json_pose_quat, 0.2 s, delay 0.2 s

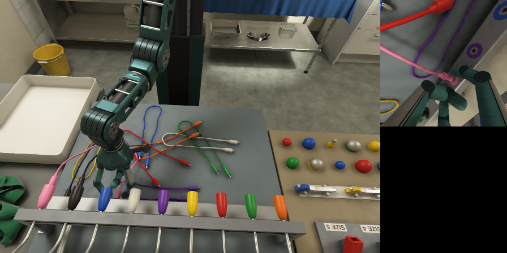R 549 -134 907, 53 0 -85, 85 -1 53, 36, tips 0 30 106, 21 12 152, -21 12 152. Base. Camera 780 68 1526, -61 0 -79, -3 100 3
{"arm": {"position": [0.549, -0.134, 0.907], "rotation": [0.195, 0.683, 0.677, 0.193], "gripper": 0.036, "thumb": [0.000, 0.030, 0.106], "index": [0.021, 0.012, 0.152], "middle": [-0.021, 0.012, 0.152]}, "base": [0.000, 0.000, 0.000]}

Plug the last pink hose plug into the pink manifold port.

{"arm": {"position": [0.535, -0.131, 0.902], "rotation": [0.198, 0.694, 0.665, 0.190], "gripper": 0.035, "index": [0.020, 0.012, 0.153]}}
